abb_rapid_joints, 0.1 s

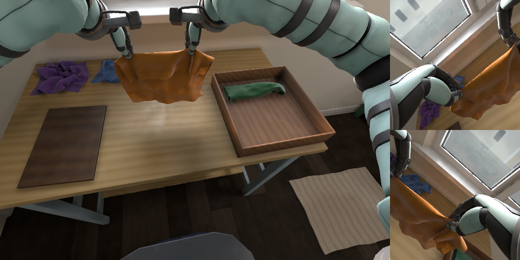R joints 93 55 -53 108 91 -103 105, 588 -89 242, 8 15 -99, 100 0 8, 1, tips 13 35 103, 18 47 104, 4 49 104. L joints 90 47 -48 106 89 -111 108, 587 58 242, 9 -15 -98, -100 0 -9, 0, tips 13 -37 102, 18 -48 104, 4 -46 103. Torso joints 155. Base. Camera 200 -16 492, 53 -14 -84, -18 -98 5
T_ROB_R: MoveAbsJ [92.8,54.8,-52.5,108.0,90.8,-102.9,105.3], vmax, fine, tool0;
T_ROB_R: g_MoveTo 0.6;
T_ROB_R: Set_thumb [13.2,34.8,103.2];
T_ROB_R: Set_index [18.0,46.7,104.4];
T_ROB_R: Set_middle [3.8,49.3,104.3];
T_ROB_L: MoveAbsJ [90.4,46.8,-47.6,106.2,88.9,-110.7,108.1], vmax, fine, tool0;
T_ROB_L: g_MoveTo 0.0;
T_ROB_L: Set_thumb [13.3,-36.7,101.9];
T_ROB_L: Set_index [17.6,-47.6,104.0];
T_ROB_L: Set_middle [3.7,-46.2,103.4];
Set_torso [154.7];
Set_base [0.0,0.0,0.0];

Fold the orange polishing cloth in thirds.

T_ROB_R: MoveAbsJ [93.9,56.2,-52.8,110.9,93.5,-104.5,108.1], vmax, fine, tool0;
T_ROB_R: g_MoveTo 0.0;
T_ROB_R: Set_thumb [13.0,34.9,103.0];
T_ROB_R: Set_index [17.9,46.7,104.1];
T_ROB_R: Set_middle [3.7,49.9,103.7];
T_ROB_L: MoveAbsJ [91.6,48.1,-48.1,109.0,92.0,-112.8,111.5], vmax, fine, tool0;
T_ROB_L: Set_thumb [13.6,-41.6,100.0];
T_ROB_L: Set_index [17.3,-43.0,102.2];
T_ROB_L: Set_middle [3.7,-45.9,103.4];
